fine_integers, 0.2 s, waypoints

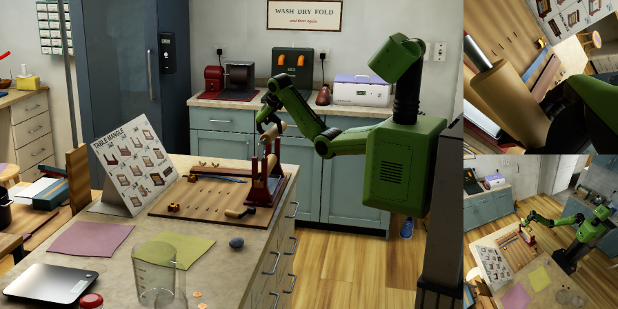R 650 -381 243, -19 -48 -86, 92 21 -32, 36, tips 16 20 124, 25 70 125, 7 72 126, -10 43 55. Base. Camera -344 1417 889, 52 -79 -34, -84 -55 -1
64986,-38112,24256,17265,23294,-7783,3615,1578,1994,12443,2465,7026,12540,737,7191,12573,-1004,4292,5536,0,0,0

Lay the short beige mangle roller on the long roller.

65184,-35073,24038,16354,23757,-7663,2132,1813,5533,11255,2199,5270,12024,607,5320,11914,-1002,4295,5529,1,0,-4
